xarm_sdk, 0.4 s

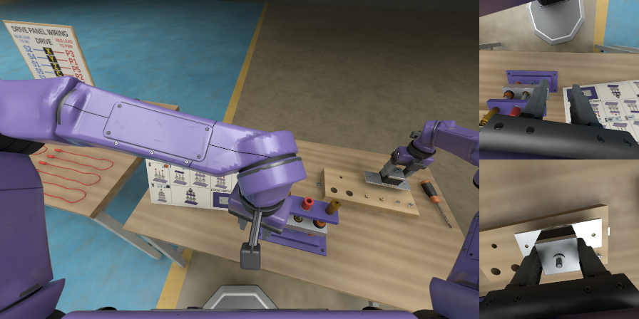R 542 -600 121, 0 0 -100, -26 -96 0, 56. L 265 -34 320, 0 0 -100, 40 92 0, 38. Base. Head 0 50. Camera 128 -1 702, 64 0 -77, 0 -100 0
right.set_servo_cartesian([541.9, -599.6, 121.1, 180.0, 0.0, -15.2])
right.set_gripper_position(505)
left.set_servo_cartesian([265.5, -34.0, 319.9, 180.0, -0.2, 156.3])
left.set_gripper_position(345)
base.move(0.0, 0.0, 0.0)
head.move(-0.1, 50.0)

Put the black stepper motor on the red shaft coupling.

right.set_servo_cartesian([542.4, -599.2, 127.7, 180.0, 0.0, -15.2])
right.set_gripper_position(410)
left.set_servo_cartesian([265.1, -33.5, 319.8, 180.0, -0.2, 156.3])
base.move(-0.1, 0.0, 0.0)
